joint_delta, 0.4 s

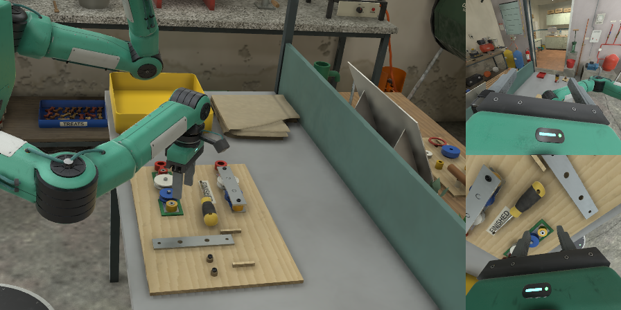R joints 80 14 -81 85 -100 95 82, 610 12 932, 0 0 -100, -22 -98 0, 56. L joints 68 33 -13 127 -112 77 11, 522 144 1378, 68 -73 -7, -73 -65 -22, 110. Torso joints 614. Camera 788 -1147 1665, -5 88 -48, 99 12 11

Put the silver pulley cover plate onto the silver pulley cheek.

R507555496491511491267500
